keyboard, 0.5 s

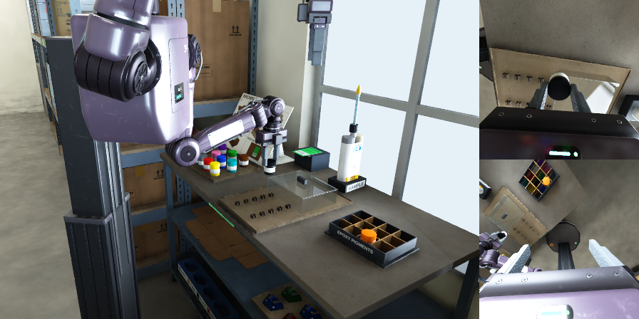R 172 67 859, 0 100 0, -11 0 -99, 110. L 121 474 1265, 0 100 0, 83 0 56, 41. Base. Camera 608, 1 35 94, 100 -1 0

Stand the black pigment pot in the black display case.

L> d75 s93 e13 x10
